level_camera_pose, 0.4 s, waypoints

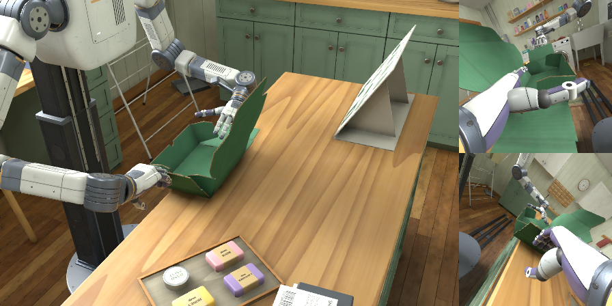R -227 740 953, 17 92 37, 37 -40 84, 53, tips 15 12 124, 21 81 125, 4 81 125, -12 82 121, -28 84 109. L -60 797 1301, -38 82 -42, 5 47 88, 96, tips 111 -13 73, 27 -143 97, 4 -153 102, -18 -145 97, -38 -126 81. Base. Camera 1624, -2 55 84, 100 3 0
R443685488517592537537460584053t500500500i500500500m500500500r500500500l500500500 L485699575462582458505547588096t500500500i500500500m500500500r500500500l500500500 B500500500

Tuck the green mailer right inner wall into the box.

R450676502517591537536459584054t500500499 L485700575461582459504547588096i500499499l492506505
